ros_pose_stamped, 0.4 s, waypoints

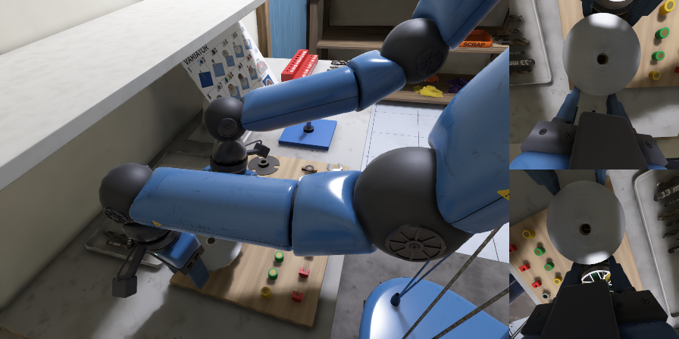R 542 70 64, 4 15 -99, 98 -22 0, 50. L 571 198 64, -4 -15 -99, -97 22 0, 51. Base. Camera 308 447 544, 32 -71 -62, -93 -34 -9
right_pose: {position: {x: 0.5423, y: 0.0695, z: 0.0639}, orientation: {x: -0.779, y: -0.622, z: -0.062, w: 0.048}}
right_gripper: {position: 0.0498}
left_pose: {position: {x: 0.5713, y: 0.1984, z: 0.0642}, orientation: {x: 0.621, y: -0.780, z: 0.049, w: 0.062}}
left_gripper: {position: 0.0507}
base: {forward: 0.0000, left: 0.0000, turn_left: 0.000}

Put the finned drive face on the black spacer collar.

right_pose: {position: {x: 0.5337, y: 0.0162, z: 0.1024}, orientation: {x: -0.739, y: -0.668, z: -0.067, w: 0.056}}
right_gripper: {position: 0.0496}
left_pose: {position: {x: 0.5451, y: 0.1367, z: 0.0998}, orientation: {x: 0.670, y: -0.737, z: 0.059, w: 0.065}}
left_gripper: {position: 0.0505}
base: {forward: 0.0001, left: 0.0002, turn_left: 0.000}
